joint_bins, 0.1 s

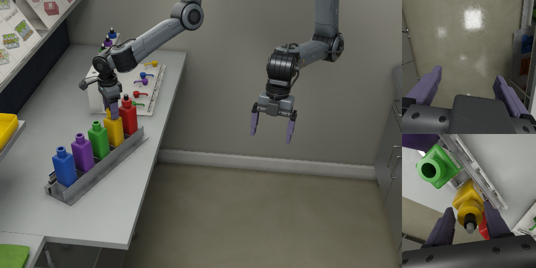R joints 18 -12 14 64 56 -71 129, 476 -276 196, 0 0 -100, -23 -97 0, 51. L joints -18 3 9 124 20 -98 -2, 343 352 359, 16 7 -99, 42 -91 0, 94. Torso joints 776. Base. Camera 1275 989 1183, -57 -57 -60, -71 70 1

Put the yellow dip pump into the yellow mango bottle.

127 128 128 129 127 128 127 149 128 128 128 128 128 128 128 255 128 128 128 128
